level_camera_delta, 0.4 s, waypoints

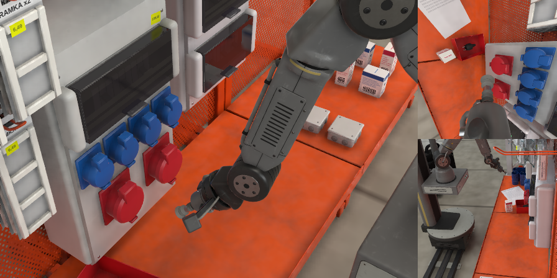R -50 760 640, -64 75 20, -71 -67 23, 40. Base. Camera 1164, 0 67 74, 100 0 0

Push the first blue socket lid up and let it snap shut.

R500500500500500500500 B500512500
